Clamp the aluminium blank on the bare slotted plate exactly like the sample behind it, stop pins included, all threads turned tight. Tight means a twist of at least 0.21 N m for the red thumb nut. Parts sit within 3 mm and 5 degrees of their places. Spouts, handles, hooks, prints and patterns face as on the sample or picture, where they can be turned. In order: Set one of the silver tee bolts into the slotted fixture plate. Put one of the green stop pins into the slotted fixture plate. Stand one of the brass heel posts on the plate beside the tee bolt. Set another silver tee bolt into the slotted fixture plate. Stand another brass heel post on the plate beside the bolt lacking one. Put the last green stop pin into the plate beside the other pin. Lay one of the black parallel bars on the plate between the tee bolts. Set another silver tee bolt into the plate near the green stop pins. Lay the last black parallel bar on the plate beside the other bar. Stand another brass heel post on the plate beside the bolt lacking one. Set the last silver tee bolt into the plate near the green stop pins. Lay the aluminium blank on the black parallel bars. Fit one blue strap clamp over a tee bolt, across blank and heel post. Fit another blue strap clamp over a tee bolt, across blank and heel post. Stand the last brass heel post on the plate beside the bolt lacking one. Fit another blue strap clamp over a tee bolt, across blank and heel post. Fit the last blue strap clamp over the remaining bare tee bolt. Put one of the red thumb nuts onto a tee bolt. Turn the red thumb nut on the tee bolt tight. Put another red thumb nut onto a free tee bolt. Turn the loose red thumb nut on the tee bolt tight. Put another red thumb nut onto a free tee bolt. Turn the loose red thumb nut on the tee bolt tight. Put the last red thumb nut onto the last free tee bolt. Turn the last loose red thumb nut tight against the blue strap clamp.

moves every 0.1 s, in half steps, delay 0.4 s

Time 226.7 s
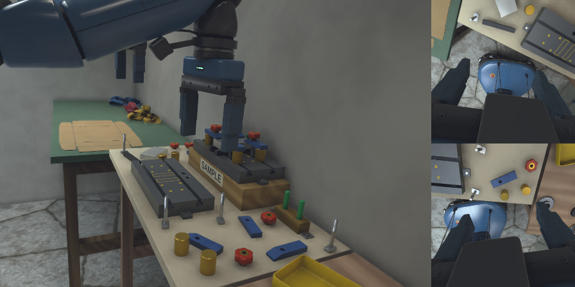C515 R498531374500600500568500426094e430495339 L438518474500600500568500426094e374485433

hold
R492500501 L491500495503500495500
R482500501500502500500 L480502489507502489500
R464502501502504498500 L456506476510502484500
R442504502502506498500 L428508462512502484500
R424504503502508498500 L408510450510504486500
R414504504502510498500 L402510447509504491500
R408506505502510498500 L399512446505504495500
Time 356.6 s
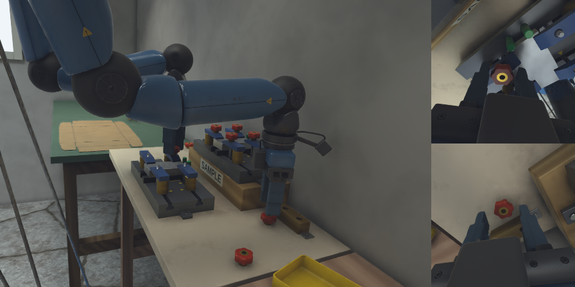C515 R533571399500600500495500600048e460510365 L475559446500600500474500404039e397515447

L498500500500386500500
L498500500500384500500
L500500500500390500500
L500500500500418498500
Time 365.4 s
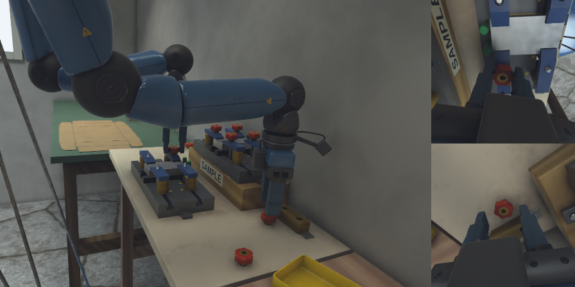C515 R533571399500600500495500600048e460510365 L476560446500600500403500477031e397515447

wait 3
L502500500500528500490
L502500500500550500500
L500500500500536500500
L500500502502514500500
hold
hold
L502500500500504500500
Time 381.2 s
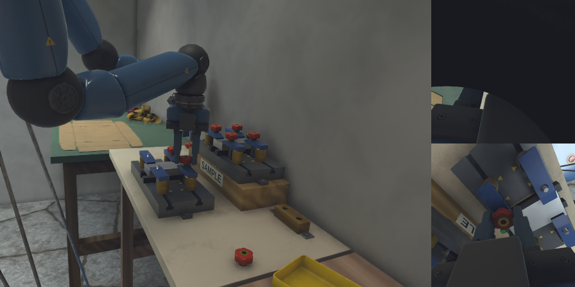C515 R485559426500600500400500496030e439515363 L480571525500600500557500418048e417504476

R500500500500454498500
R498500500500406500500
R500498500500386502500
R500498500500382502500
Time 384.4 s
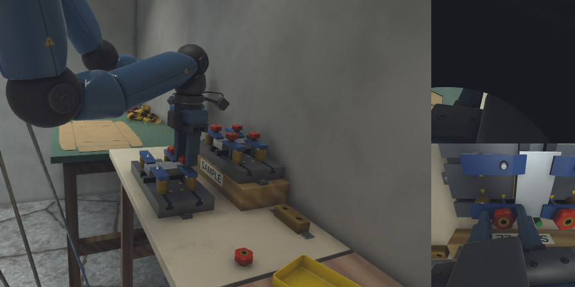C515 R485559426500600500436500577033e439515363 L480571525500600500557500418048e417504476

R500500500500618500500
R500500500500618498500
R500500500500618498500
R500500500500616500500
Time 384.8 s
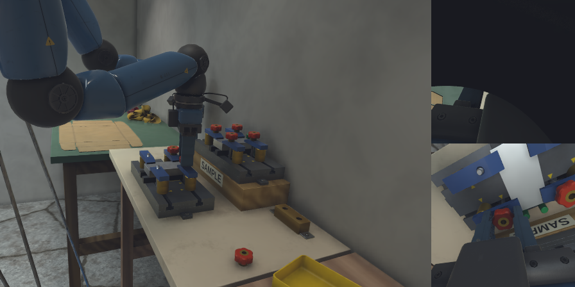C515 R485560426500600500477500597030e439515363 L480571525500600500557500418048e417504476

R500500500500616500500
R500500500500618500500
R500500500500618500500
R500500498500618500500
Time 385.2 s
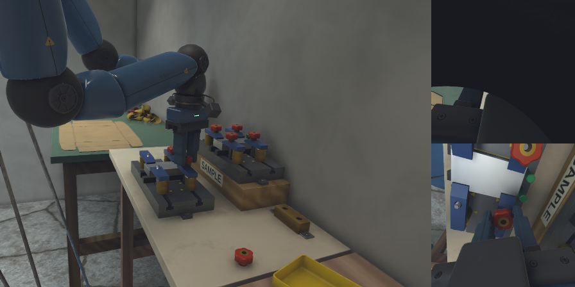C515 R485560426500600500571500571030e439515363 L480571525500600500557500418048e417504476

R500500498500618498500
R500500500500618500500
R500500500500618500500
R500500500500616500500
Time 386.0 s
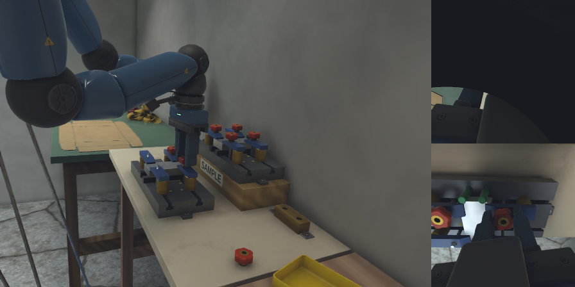C515 R485560426500600500563500422030e439515363 L480571525500600500557500418048e417504476

R500500500500618500500
R500500500500618500500
R498500500500618500500
R498500500502618500500
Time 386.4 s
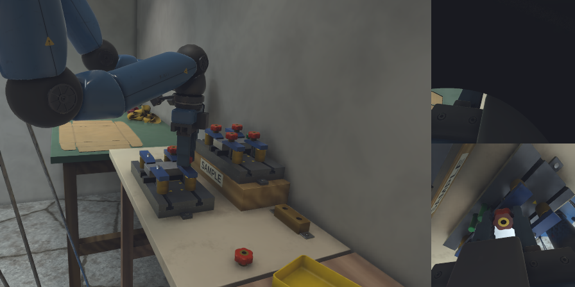C515 R485560426501600500468500405030e439515363 L480571525500600500557500418048e417504476

R500500500502616500500
R500500500500608500510
R500500500500570500509
R500500500500518500500
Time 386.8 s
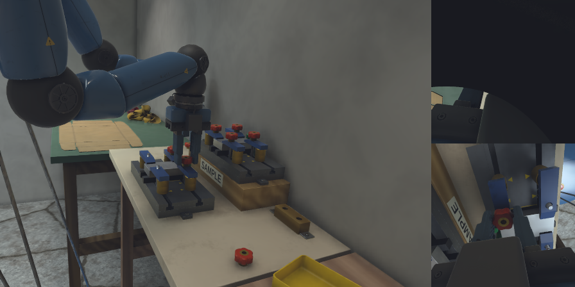C515 R486560426500600499410500456030e439515363 L480571525500600500557500418048e417504476

R500500500500454500500
R500500500500406500500
R500498500500386500500
R500498498500382500500
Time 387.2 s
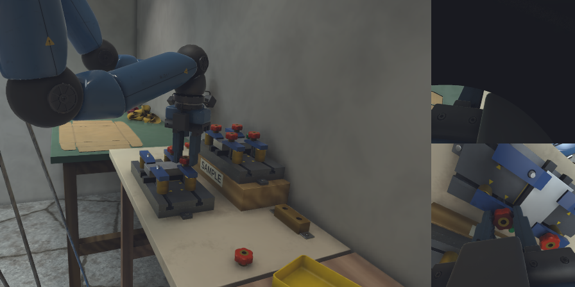C515 R485560426500600500407500536030e439515363 L480571525500600500557500418048e417504476

R500500500500382500500
R500500500500384502500
R500500500500384502500
R500500500500382500500
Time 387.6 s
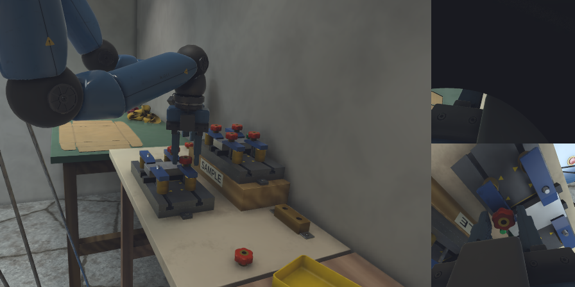C515 R485560426500600500402500482039e439515363 L480571525500600500557500418048e417504476

R498500500500382500500
R498498500500382500500
R500498500500382500500
R500500500500382500500
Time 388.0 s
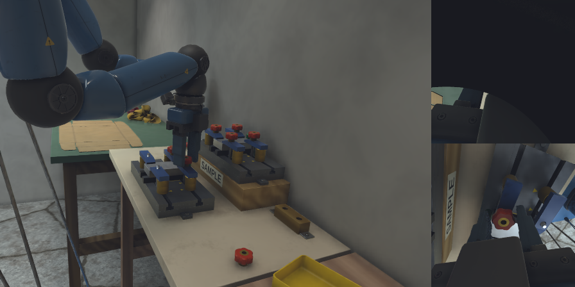C515 R486560426500600500452500412039e439515363 L480571525500600500557500418048e417504476

R500500500500384500500
R500500498500392500461
R500500498500432500500
R500500500500472500500
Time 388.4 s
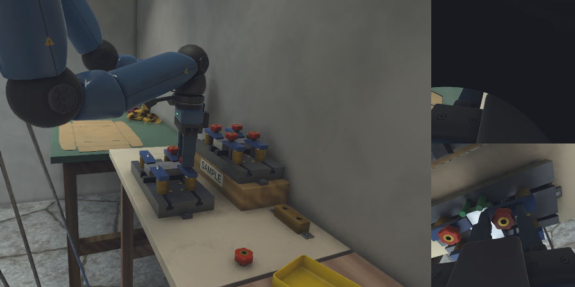C515 R485560426500600500539500408039e439515363 L480571525500600500557500418048e417504476

R500498500500480500500
R500498500500474500500
R500494500500482500500
R500492500
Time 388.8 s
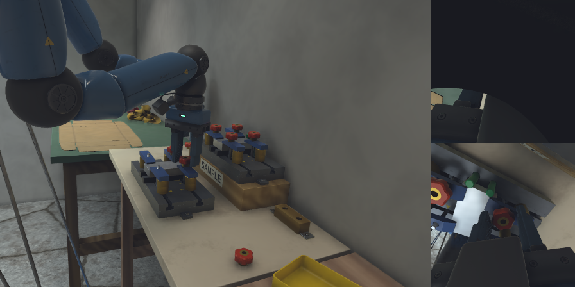C515 R485560426500600500590500456039e439515363 L480571525500600500557500418048e417504476

hold
R500492500
hold
hold
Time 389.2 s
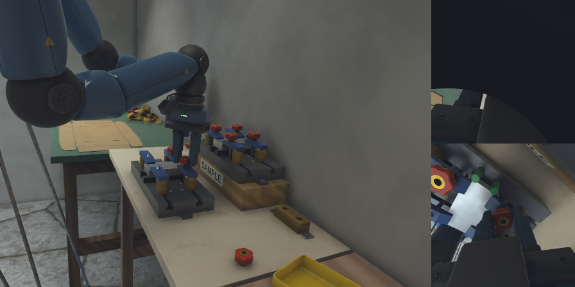C515 R485560426500600500596500473030e439515363 L480571526500600500557500418048e417504476

R500492500500550500504
R500492500500600498500
R500492500500616498500
R500492500500616500500
R500492500500618500500
R498492500500618500500
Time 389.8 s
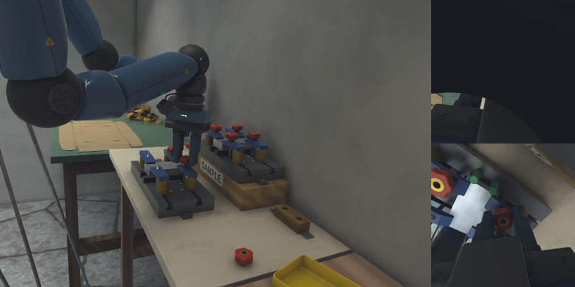C515 R485560426500600500591500458030e439515363 L480571526500600500557500418048e417504476

R498492500500618498500
R500492500500612498500
R500492500500584500500
R500492500500554500500
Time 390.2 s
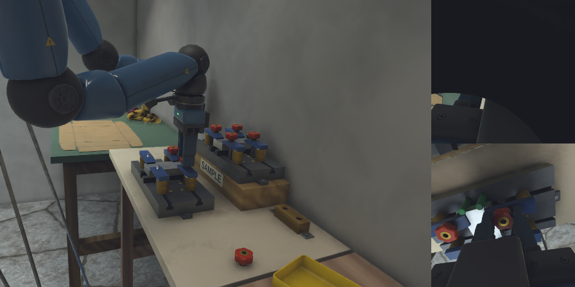C515 R486560426500600500536500407030e439515363 L480571526500600500557500418048e417504476

R500492498500542500500
R500492498500538500500
R500492498500538498500
R498492498500544498500
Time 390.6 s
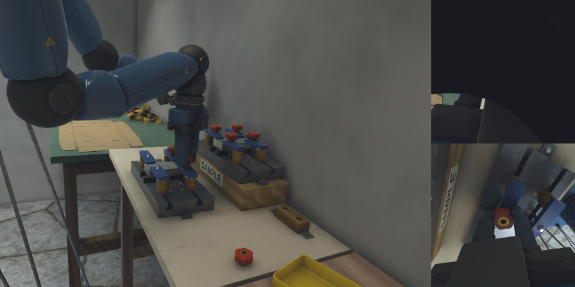C515 R485560426500600500453500412031e439515363 L480571526500600500557500418048e417504476

R500492500500572500500
R500492500500602500500
R498492498500614498500
R498492498500610498500
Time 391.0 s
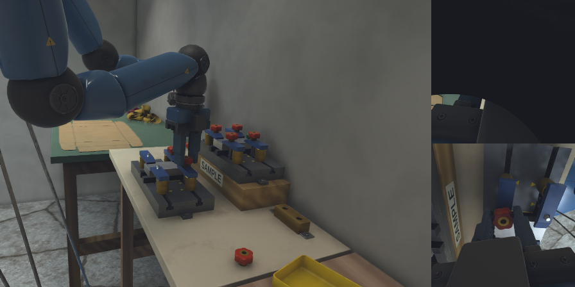C515 R485560426500600500425500434031e439515363 L480571526500600500557500418048e417504476

R498492498500582500500
R498492498500550500510
R498492500500526500509
R498492500500500500500
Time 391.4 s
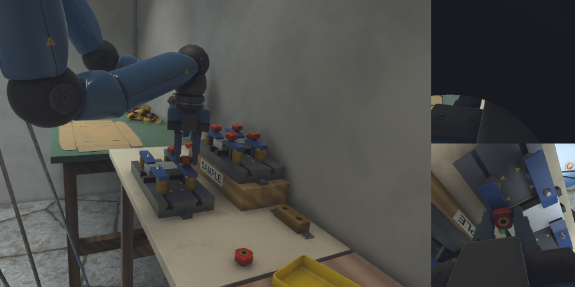C515 R486560426500600500400500497031e439515363 L480571526500600500557500418048e417504476

R498492500500452500500
R498494498500408500500
R500502498498390500500
R500502498498386500500
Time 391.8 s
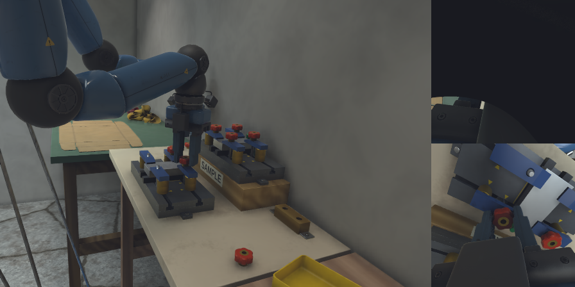C515 R486560426500600500409500541031e439515363 L480571526500600500557500418048e417504476

R500502500500384500500
R500502498500384500500
R500500498500384500500
R498498500500386500500
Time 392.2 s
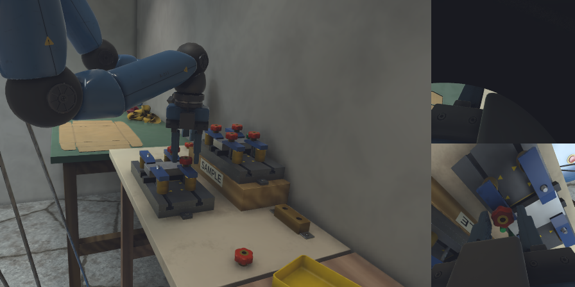C515 R485559426500600500401500484040e439515363 L479571525500600500557500418048e417504476

R498500500500386500500
R500500500498386500500
R502500500498384500500
R500500500500384500500
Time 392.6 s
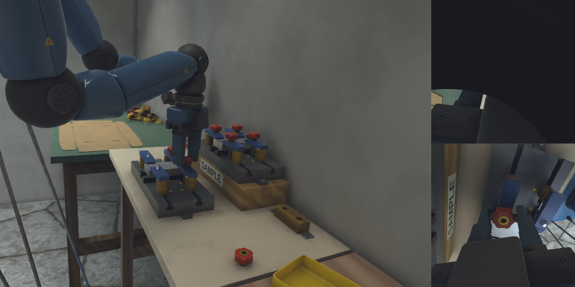C515 R485559426500600500450500414040e439515363 L480571525500600500557500418048e417504476

R500500500500386502500
R500500500500386500500
R500500500500384500500
R498500498500384500500
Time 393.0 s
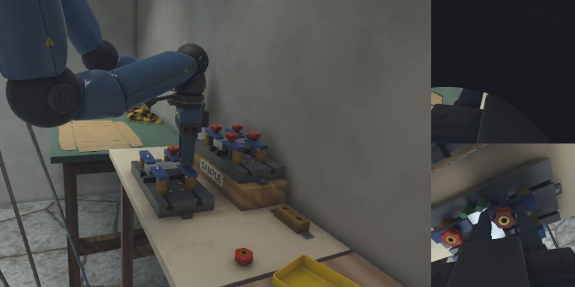C515 R485559426500600500534500406040e439515363 L480571526500600500557500418048e417504476

R500500500500386500500
R500500500500384500500
R500500500500384500500
R500500500500386500500
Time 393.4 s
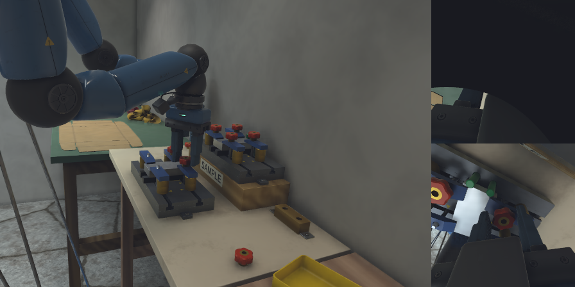C515 R485559426500600500590500456040e439515363 L480571525500600500557500418048e417504476

R500500500500386500500
R500500500500384500500
R500500500500384500500
R500500500500386500500
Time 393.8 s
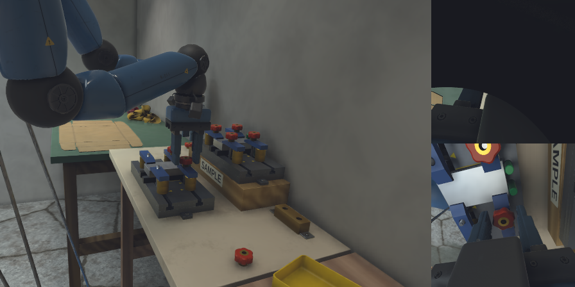C515 R485560426500600500591500542040e439515363 L480571525500600500557500418048e417504476

R498500500500386500500
R498500498500392500494
R500500498500432500500
R500500500500474500500
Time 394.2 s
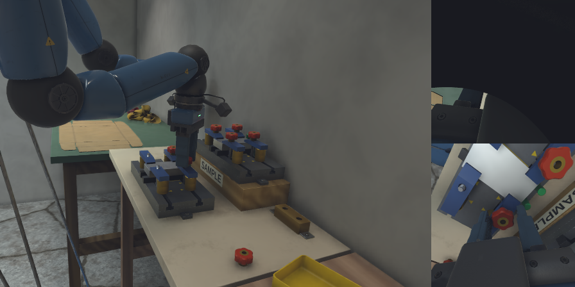C515 R486560426500600500515500599040e439515363 L480571525500600500557500418048e417504476

R500498500500480500494
R500498500500474500500
R500494500502482500494
R500492500502502500500
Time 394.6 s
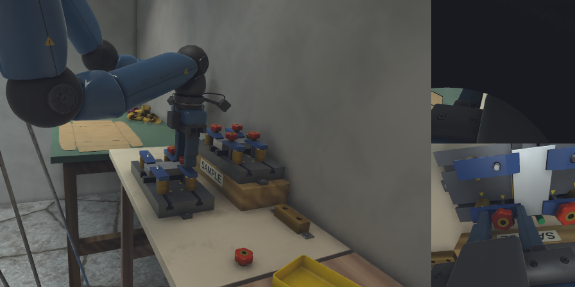C515 R485560426500600500446500584035e439515363 L480571525500600500557500418048e417504476

R500492500500550500500
R500492500500596500500
R500492502500614498500
R500492500500616498500
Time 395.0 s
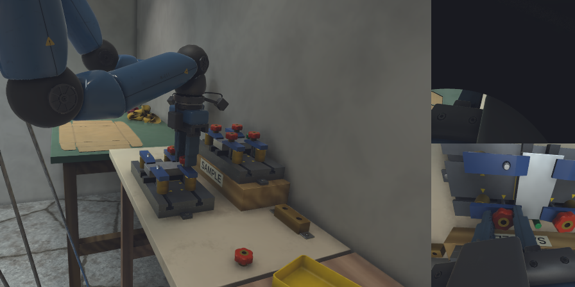C515 R485560426500600500434500575030e439515363 L480571526500600500557500418048e417504476

R500492500500618500500
R500492500500618500500
R500492500500618498500
R500492500500618498500
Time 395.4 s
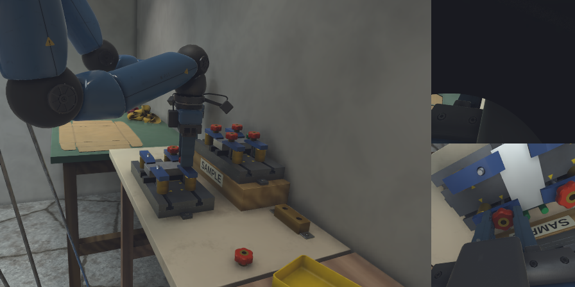C515 R485560426500600500477500597030e439515363 L480571526500600500557500418048e417504476

R500492500500616500500
R500492500500616500500
R498492500500618500500
R498492500500618500500
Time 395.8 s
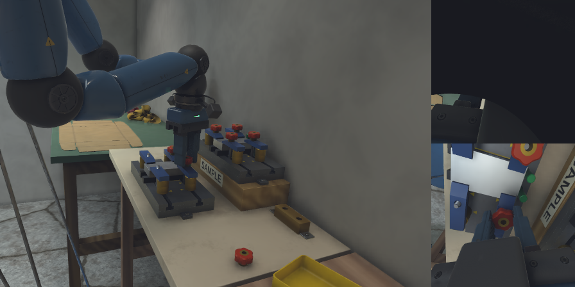C515 R485560426500600500570500572030e439515363 L480571526500600500557500418048e417504476

R498492500500618500500
R498492500500618500500
R498492500500618500500
R498492500500618500500
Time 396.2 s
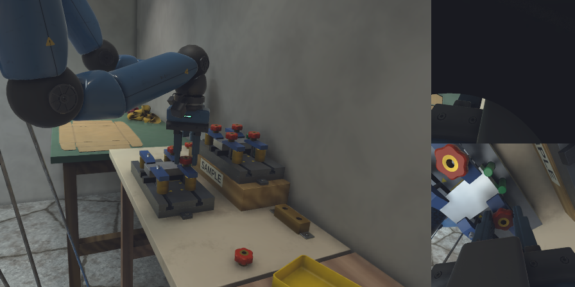C515 R486560426500600500600500502030e439515363 L480571526500600500557500418048e417504476

R498492500500616500500
R498492500500616500500
R498492500500618500500
R498492500500618500500
